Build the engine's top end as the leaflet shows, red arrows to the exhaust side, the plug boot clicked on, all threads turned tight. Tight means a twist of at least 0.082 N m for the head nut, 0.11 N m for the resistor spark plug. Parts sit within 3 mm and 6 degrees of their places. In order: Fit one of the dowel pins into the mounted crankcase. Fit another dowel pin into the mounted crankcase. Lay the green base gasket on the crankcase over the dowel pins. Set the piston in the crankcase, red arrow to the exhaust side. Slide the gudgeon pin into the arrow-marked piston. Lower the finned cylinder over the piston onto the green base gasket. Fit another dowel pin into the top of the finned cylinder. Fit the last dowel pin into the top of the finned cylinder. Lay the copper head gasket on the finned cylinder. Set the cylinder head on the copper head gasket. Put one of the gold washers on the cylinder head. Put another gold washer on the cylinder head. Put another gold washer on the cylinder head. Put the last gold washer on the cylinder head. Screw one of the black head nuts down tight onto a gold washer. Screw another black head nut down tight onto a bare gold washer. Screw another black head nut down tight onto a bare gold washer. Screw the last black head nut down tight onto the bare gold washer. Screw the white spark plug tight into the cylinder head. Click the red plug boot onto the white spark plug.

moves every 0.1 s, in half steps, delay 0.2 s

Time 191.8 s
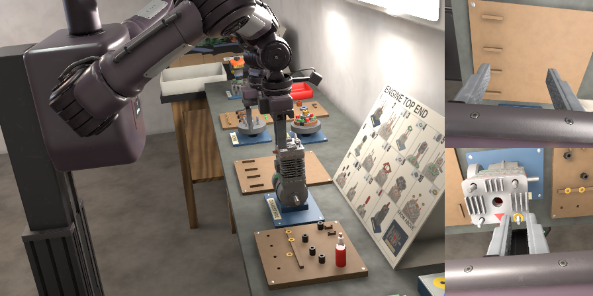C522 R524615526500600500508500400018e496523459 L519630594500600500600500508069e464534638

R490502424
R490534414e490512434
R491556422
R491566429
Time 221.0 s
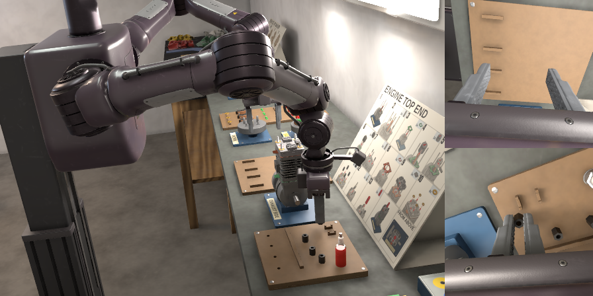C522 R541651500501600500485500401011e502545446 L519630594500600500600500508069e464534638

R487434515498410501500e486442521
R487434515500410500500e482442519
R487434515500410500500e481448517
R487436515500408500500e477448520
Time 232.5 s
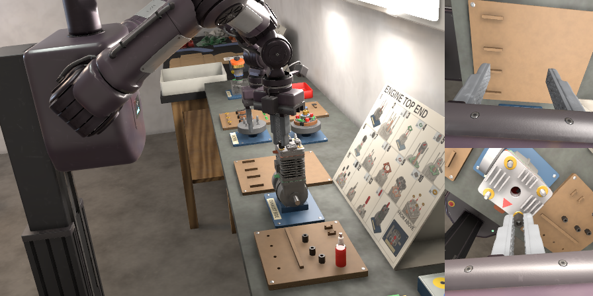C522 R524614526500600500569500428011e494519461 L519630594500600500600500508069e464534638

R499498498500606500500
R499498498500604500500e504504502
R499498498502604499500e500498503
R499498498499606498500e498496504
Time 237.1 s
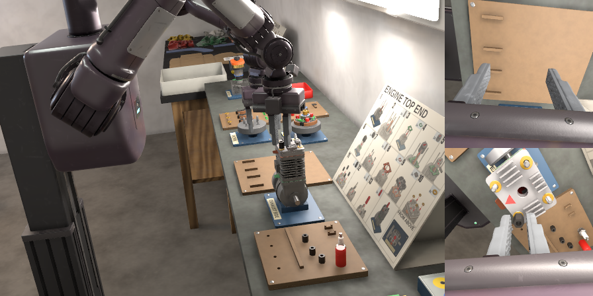C522 R524614526500600500594500467018e485508468 L519630594500600500600500508069e464534638

R499500496500394500500e502502503
R498498497500394500500e508508497
R496498498500394500500
R498500497500402500500e492492513
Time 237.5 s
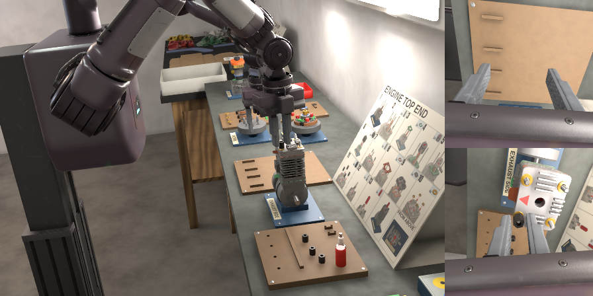C522 R524614526500600500589500545018e485508468 L519630594500600500600500508069e464534638

R499498498500440500500
R497498500500480500500
hold
R498500497500500500482
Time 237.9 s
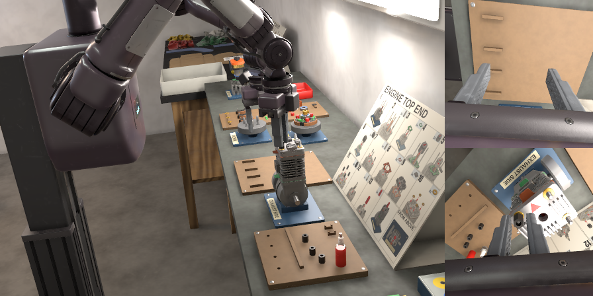C522 R524614526500600500551500586018e484507469 L519630594500600500600500508069e464534638

hold
hold
hold
hold
hold
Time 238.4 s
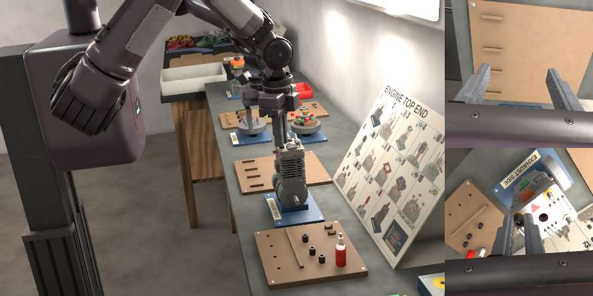C522 R524615526500600500551500586012e484507469 L519630594500600500600500508069e464534638

R499498498500508500500
R499498498500546500500
R499498498502584499500
R499498498502602499500
R499498498502604499500
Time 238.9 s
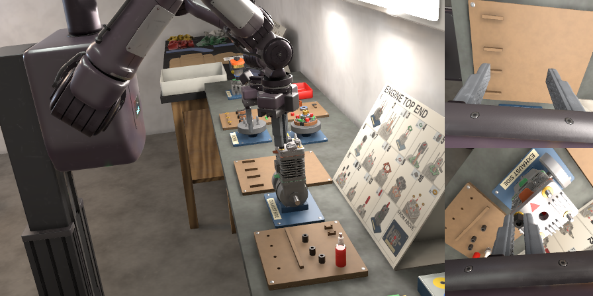C522 R524615526500600500563500577011e485508469 L519630594500600500600500508069e464534638

R499498498502604499500
R498498497502606499500
R498498497502606499500
R498498497502604499500e516522491
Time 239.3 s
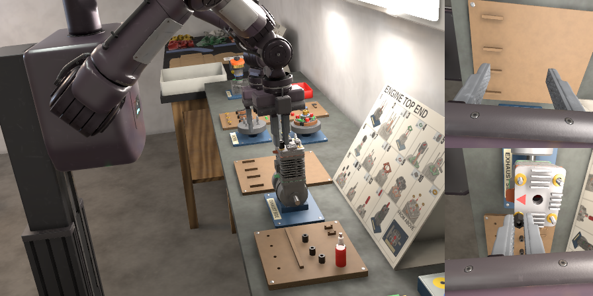C522 R524615526500600499600500510011e489513464 L519630594500600500600500508069e464534638

R498498497502604499500
R498498497502606499500
R498498497502606499500
R498498497500604500500
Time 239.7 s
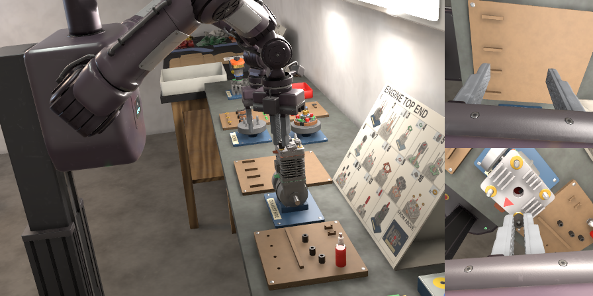C522 R524615526500600500576500435011e493518461 L519630594500600500600500508069e464534638

R498498497500604500500e513522498
R498498497502606499500e506508501
R499498498502606499500e502502503
R499498498500606500500e499500506
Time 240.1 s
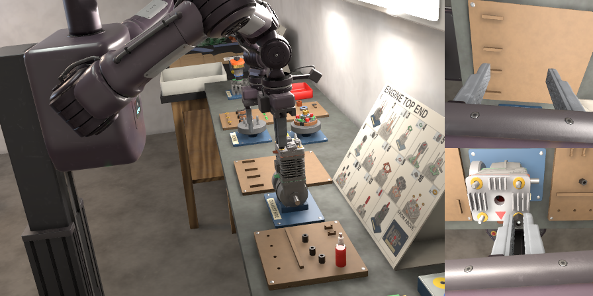C522 R524615526500600500506500400011e496524459 L519630594500600500600500508069e464534638

R499498498500604500500e501502504
R499498498502604499500e503506500
R499498498502606499500e501500502
R499498498502606499500e501500502
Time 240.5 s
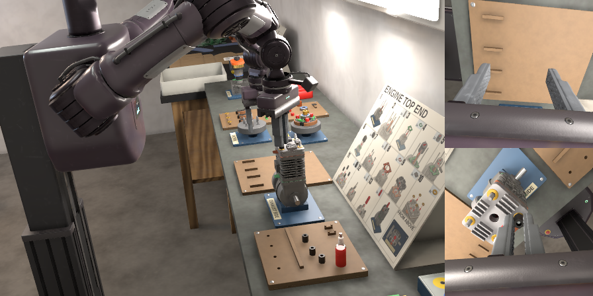C522 R524615526500600500432500427011e496524459 L519630594500600500600500508069e464534638

R499498498502604499500e500500503
R499498498502606499500e501502502
R499498498502606499500e500500503
R499498498502604499500e501502502
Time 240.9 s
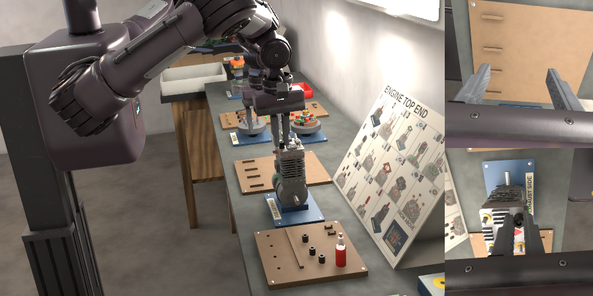C522 R524615526500600500400500498011e496524459 L519630594500600500600500508069e464534638

R499498498502604499500e500500503
R499498498502598499510
R499496498502560499507
R499496498500522500500
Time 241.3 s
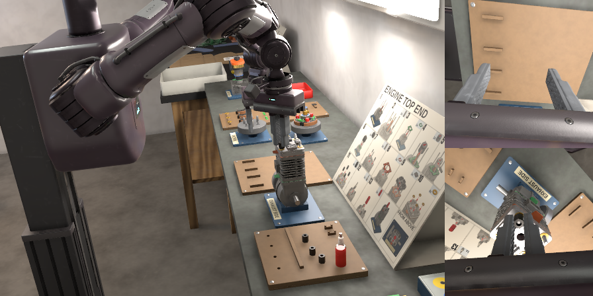C522 R524615526500600500429500571011e496524459 L519630594500600500600500508069e464534638

hold
hold
hold
hold
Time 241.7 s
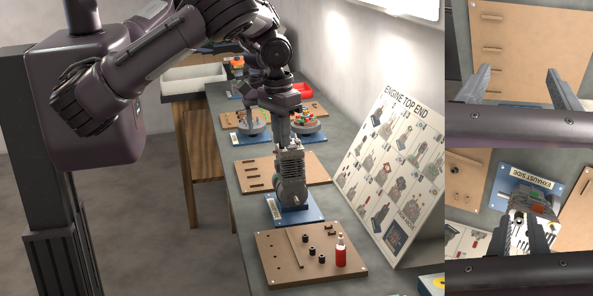C522 R524614526500600499452500588018e497525459 L519630594500600500600500508069e464534638

R498500497
hold
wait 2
R496500498500454500500e495486506
R496500498500410500500
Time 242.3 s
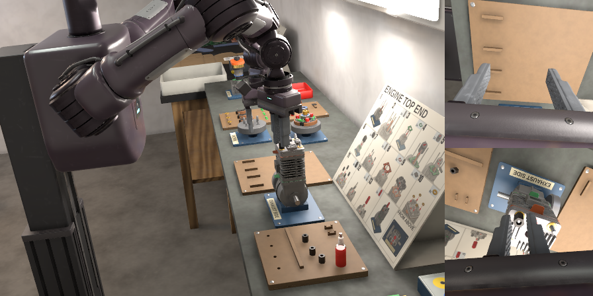C522 R524614526500600500451500587018e497525459 L519630594500600500600500508069e464534638

R498498497500396500500e487476510
R498498497500396500500
R499498498500394500500
R498498497500394500500e484476515
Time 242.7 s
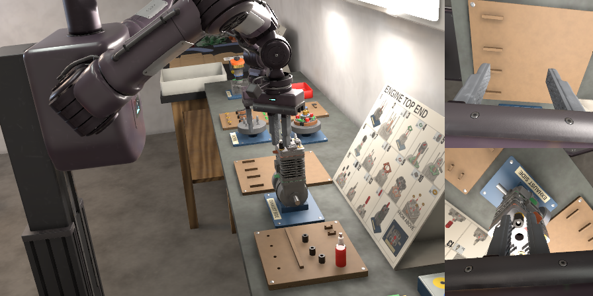C522 R524615526500600500413500550018e495521460 L519630594500600500600500508069e464534638

R498498497500396500500
R498498497500396500500
R499500498502394499500e483478518
R498500497500394500500
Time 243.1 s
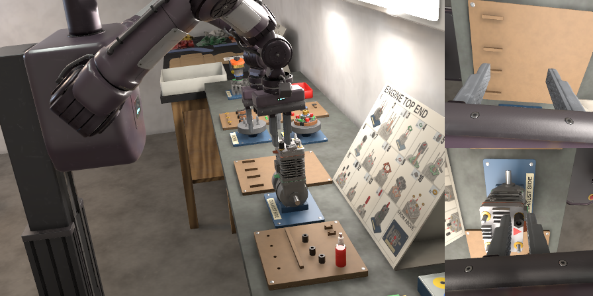C522 R524615526500600500404500473018e491516463 L519630594500600500600500508069e464534638

R498498497500396500500
R498498497500396500500e482480519
R498498497500394500500e487486515
R496500498500394500500e496496508
